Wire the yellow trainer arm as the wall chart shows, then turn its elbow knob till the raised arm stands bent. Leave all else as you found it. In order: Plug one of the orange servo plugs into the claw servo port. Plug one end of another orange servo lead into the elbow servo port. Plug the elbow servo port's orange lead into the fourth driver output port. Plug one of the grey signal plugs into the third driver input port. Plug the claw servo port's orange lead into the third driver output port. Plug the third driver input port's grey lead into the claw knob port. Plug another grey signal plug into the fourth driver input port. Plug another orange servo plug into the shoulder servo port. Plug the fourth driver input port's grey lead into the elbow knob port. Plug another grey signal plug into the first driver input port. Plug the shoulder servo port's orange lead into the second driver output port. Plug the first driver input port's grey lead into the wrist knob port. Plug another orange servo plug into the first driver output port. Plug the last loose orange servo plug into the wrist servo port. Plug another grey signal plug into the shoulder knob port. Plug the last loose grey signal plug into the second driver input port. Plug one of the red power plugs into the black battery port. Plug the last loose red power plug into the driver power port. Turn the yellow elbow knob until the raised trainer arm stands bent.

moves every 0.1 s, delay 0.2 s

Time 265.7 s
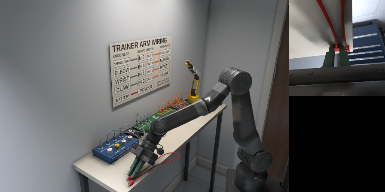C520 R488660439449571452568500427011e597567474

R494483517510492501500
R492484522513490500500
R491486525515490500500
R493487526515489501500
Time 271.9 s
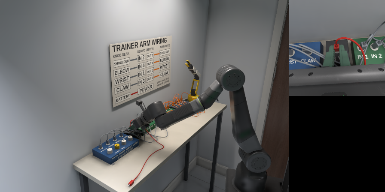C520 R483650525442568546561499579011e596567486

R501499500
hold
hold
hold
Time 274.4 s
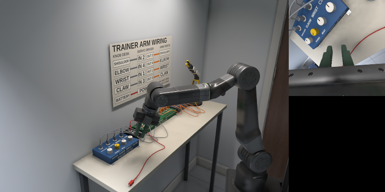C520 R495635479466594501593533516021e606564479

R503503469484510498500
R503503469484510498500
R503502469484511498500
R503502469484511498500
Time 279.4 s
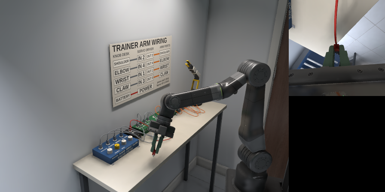C520 R514644462469589465595532498011e619560482

R525496537514489505500
R525496537514489505500
R525496537514489506500
R524495538514489506500
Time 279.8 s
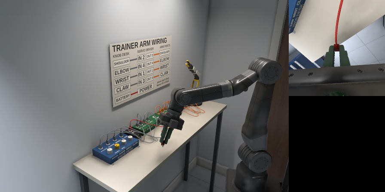C520 R524643477467592478591537518011e632559484

R523496539515489505500
R521497541515489505500
R519497542514489505500
R519497542514489505500
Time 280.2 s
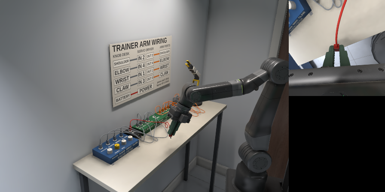C520 R535641495461592492581538544011e645559485

R519497543515489505500
R518497543515489505500
R518498543514489505500
R518498543514489506500
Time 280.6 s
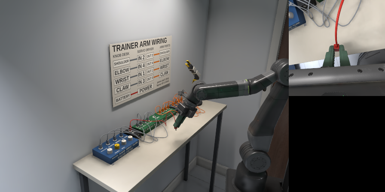C520 R543640511455589503571534562011e654560482

R517497543514489506500
R512496542514489505500
R507496541515489505500
R501496541515489505500
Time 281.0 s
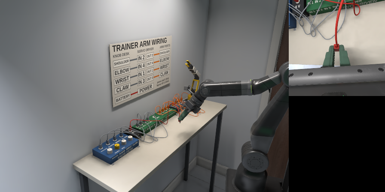C520 R552638532445582513553523581011e658561476

R496495540514490505500
R490496537512491505500
R483497534510492504500
R473499528506495502500
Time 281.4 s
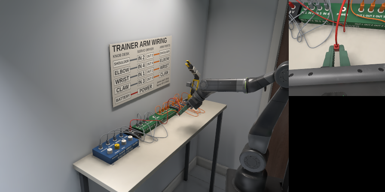C520 R553637548437575519539510591011e650560475

R465500521
R469501514
R479501508
R490499504
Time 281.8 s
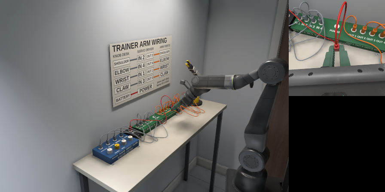C520 R542636562432570521530500595011e638559484

R497499501
hold
hold
hold
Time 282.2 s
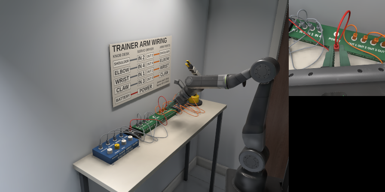C520 R536636565432570521530500595011e633559488

hold
R500500499
R500500498
hold
hold
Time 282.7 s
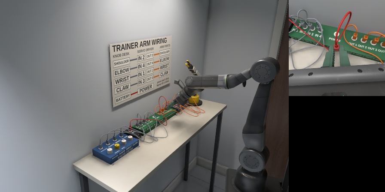C520 R536636565432570521530500595011e633559488

hold
R498501500500497500500
R494502499500493500500
R490503498500488500500
R486504498500485500500
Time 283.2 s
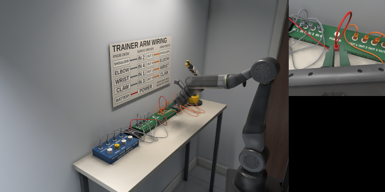C520 R536636564431570520529500596011e633559488

R484506499500484501500
R482509500500485501500
R480513503500489500500
R479516507500494500500
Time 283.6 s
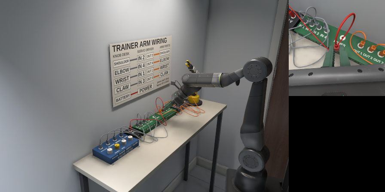C520 R530638564428570506508500600011e627560494

R480514511500502500500
R484510512500509500500
R490506509500510501500
R495503507501508501500
